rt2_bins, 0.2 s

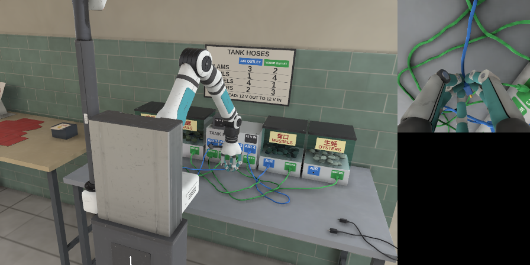R 524 -139 65, 5 0 -100, 80 -59 4, 12, tips 0 -11 144, 13 -2 144, 12 11 146, -12 7 144, -6 -3 141. Base. Camera -838 -469 751, 88 32 -34, 35 -94 2

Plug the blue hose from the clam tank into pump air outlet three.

0 146 130 142 122 119 194 255 128 128 128 128 128 128 128 128 128 128 128 128 128 128 128 128 128 128
